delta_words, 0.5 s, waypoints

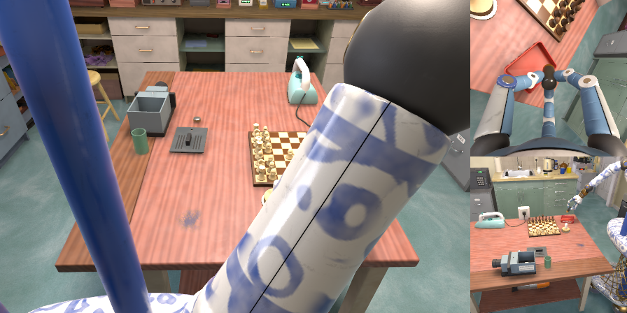R 296 492 550, 18 82 54, 96 -27 8, 18, tips 0 -16 144, 14 9 145, -14 9 145. Base. Camera 637, 1 61 79, 100 -2 0

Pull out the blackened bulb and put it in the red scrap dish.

R right 3 down 34 away 8 tipaway 7 ccw 2 tipright 3 close 2t500524484i465483471m532484476 B500500500
